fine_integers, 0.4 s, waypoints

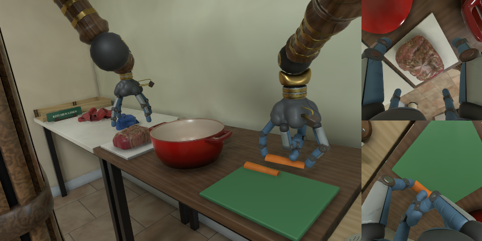R 581 -290 86, 0 0 -100, -9 100 0, 110, tips 0 -40 177, -25 0 114, 1 90 179, 7 0 165. L 441 436 145, 0 0 -100, 23 -97 0, 195, tips 0 110 179, 110 0 179, 0 -110 179, -110 0 179. Base. Camera -51 -647 416, 56 79 -26, 79 -60 -11
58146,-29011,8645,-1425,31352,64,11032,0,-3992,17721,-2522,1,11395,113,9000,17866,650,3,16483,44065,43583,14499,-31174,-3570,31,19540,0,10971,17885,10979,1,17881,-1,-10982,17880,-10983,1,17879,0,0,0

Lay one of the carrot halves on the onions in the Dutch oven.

54764,-16850,16018,-2917,31235,36,9536,0,-3400,17486,-2552,2,11348,118,7875,17969,685,4,16464,44085,43588,14492,-31178,-3572,32,19540,0,10971,17885,10980,1,17881,-1,-10982,17880,-10984,1,17879,1,-8,-2
